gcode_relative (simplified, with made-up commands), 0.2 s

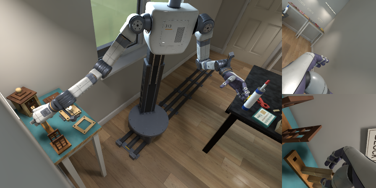R 385 -781 98, -47 -44 -76, 64 -77 5, 31, tips 15 24 124, 24 69 125, 6 70 126, -10 41 66, -21 40 59. L 528 206 319, 69 -71 -13, -72 -69 -1, 96, tips 15 12 123, 21 -106 124, 4 -106 125, -13 -107 122, -28 -104 102. Base. Camera 971 -423 815, -68 21 -70, 22 97 8

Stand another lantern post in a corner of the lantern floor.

T1 G91 G1 X0.1 Y0.0 Z-0.4 A0.0 B0.0 C0.0 S29.0
T1 M100 (thumb) -0.1 2.5 0.0
T1 M100 (index) 0.0 -2.9 -0.1
T1 M100 (middle) 0.0 -3.3 0.0
